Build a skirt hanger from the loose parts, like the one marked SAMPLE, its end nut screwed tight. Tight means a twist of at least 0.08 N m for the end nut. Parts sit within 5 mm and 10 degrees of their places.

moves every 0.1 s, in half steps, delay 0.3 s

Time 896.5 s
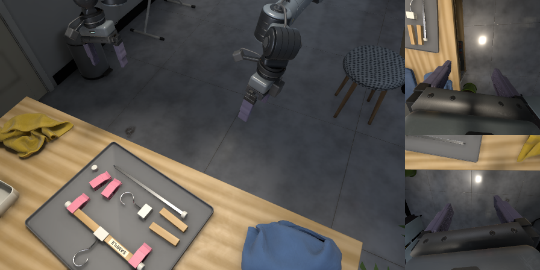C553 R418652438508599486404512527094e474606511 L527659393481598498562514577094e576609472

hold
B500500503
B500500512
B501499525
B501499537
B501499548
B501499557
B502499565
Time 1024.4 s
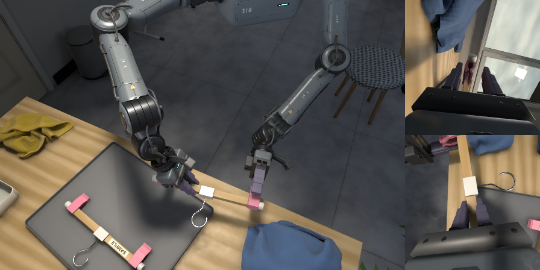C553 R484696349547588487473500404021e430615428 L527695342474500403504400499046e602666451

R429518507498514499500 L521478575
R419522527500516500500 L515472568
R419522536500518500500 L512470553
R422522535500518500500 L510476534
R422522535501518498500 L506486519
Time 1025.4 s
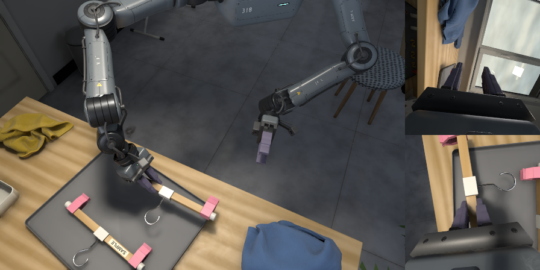C553 R452705356543587477452501412021e416619444 L535688369474500403504400499046e624665453

R468534515
R486538506
R497532501
R501522498
R498514499
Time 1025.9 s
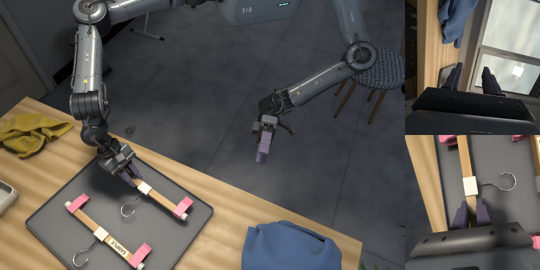C553 R436713364539588472442500419021e410621453 L535688369474500403504400499046e623665453

R498506499500502500500
hold
hold
R499502502502500501519
hold
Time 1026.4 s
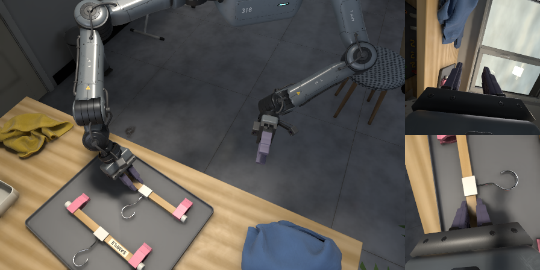C553 R436718364540587471441500419021e411623452 L535688369474500403504400499046e623665453

hold
hold
hold
hold
R501496498
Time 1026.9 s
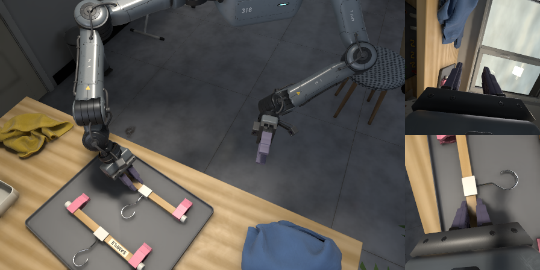C553 R435718364540587472441501419024e411623452 L535688369474500403504400499046e623665453

R501486498
R500474500
R496454503
R491436504
R486424511
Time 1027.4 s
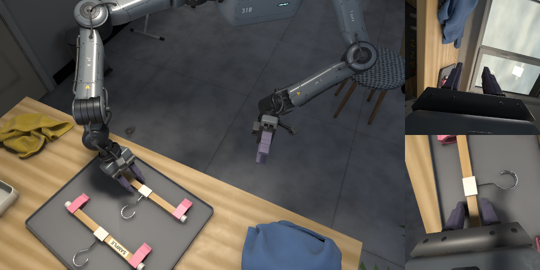C553 R436717364540587472441501419040e411622452 L535688369474500403504400499046e623665453

R482420513
R482424513500500500500
R483432512
R487450509
R493468505
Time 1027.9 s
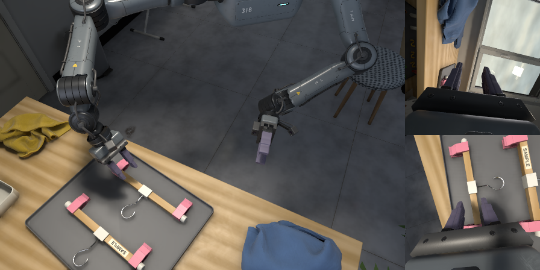C553 R432698367540587472441500419040e408619459 L535688369474500403504400499046e623665453

R496486503
R500496500
hold
hold
hold
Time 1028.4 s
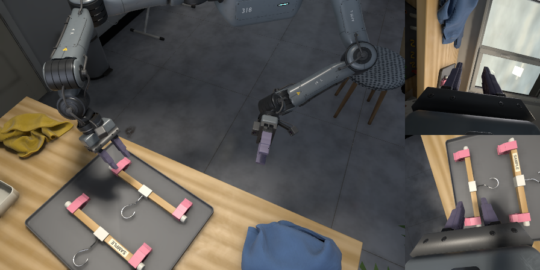C553 R429688368540587471441500419040e406618462 L535688369474500403504400499046e623665453

hold
hold
hold
hold
hold
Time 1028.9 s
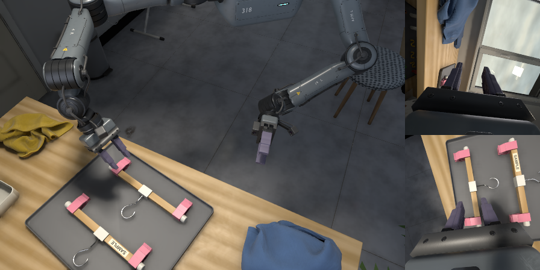C553 R430688368540587472441500419040e406618462 L535688369474500403504400499046e623665453

hold
hold
hold
hold
hold
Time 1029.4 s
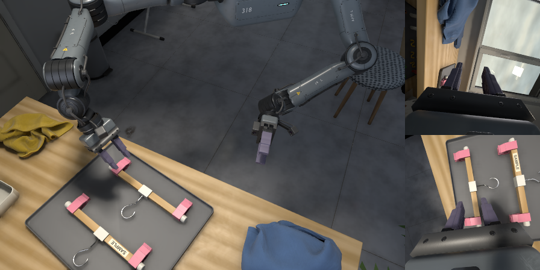C553 R430688368540587472441500419040e406618462 L535688369474500403504400499046e623665453

done
